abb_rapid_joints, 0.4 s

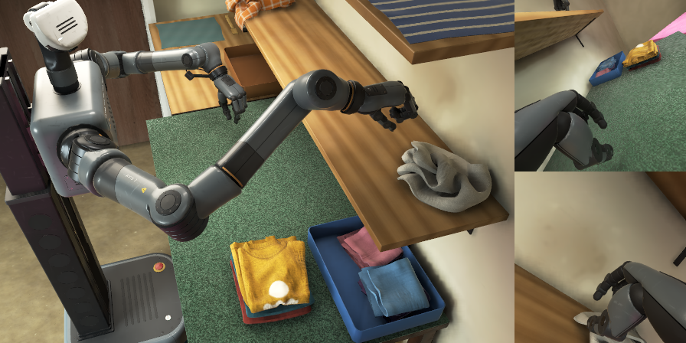R joints 66 76 -37 88 52 -56 39, 737 -405 467, 54 -7 -84, 83 -12 54, 14, tips 17 25 124, 25 67 125, 6 44 75, -13 40 67. L joints 15 60 -14 128 83 -61 -12, 498 148 140, 4 -23 -97, -52 83 -21, 13, tips 17 -26 124, 25 -67 125, 6 -44 75, -13 -40 67. Torso joints 574. Base. Camera 227 -1094 1070, 20 71 -68, 96 -29 -2
T_ROB_R: MoveAbsJ [65.9,76.3,-36.6,87.9,52.3,-56.0,39.3], vmax, fine, tool0;
T_ROB_R: g_MoveTo 14.1;
T_ROB_R: Set_thumb [16.8,24.9,123.8];
T_ROB_R: Set_index [25.3,66.9,124.9];
T_ROB_R: Set_middle [5.6,44.0,74.8];
T_ROB_R: Set_ring [-13.1,40.5,66.9];
T_ROB_L: MoveAbsJ [14.9,60.3,-14.0,128.0,83.3,-61.1,-12.2], vmax, fine, tool0;
T_ROB_L: g_MoveTo 13.5;
T_ROB_L: Set_thumb [16.9,-25.5,123.7];
T_ROB_L: Set_index [25.3,-67.1,124.7];
T_ROB_L: Set_middle [5.6,-43.9,75.0];
T_ROB_L: Set_ring [-13.1,-39.9,66.6];
Set_torso [574.3];
Set_base [0.0,0.0,0.0];

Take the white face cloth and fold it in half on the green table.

T_ROB_R: MoveAbsJ [67.7,72.5,-39.8,85.4,45.7,-60.7,44.9], vmax, fine, tool0;
T_ROB_R: g_MoveTo 14.7;
T_ROB_R: Set_thumb [16.9,24.6,124.0];
T_ROB_R: Set_index [25.1,67.7,125.1];
T_ROB_R: Set_middle [5.6,44.2,74.7];
T_ROB_R: Set_ring [-13.1,40.5,67.1];
T_ROB_L: MoveAbsJ [14.9,60.3,-14.0,127.9,83.4,-61.1,-12.3], vmax, fine, tool0;
T_ROB_L: g_MoveTo 13.7;
T_ROB_L: Set_thumb [16.8,-25.6,123.7];
T_ROB_L: Set_index [25.3,-67.6,124.7];
T_ROB_L: Set_middle [5.6,-43.9,75.3];
T_ROB_L: Set_ring [-13.4,-39.6,66.7];
Set_base [0.1,0.0,0.0];
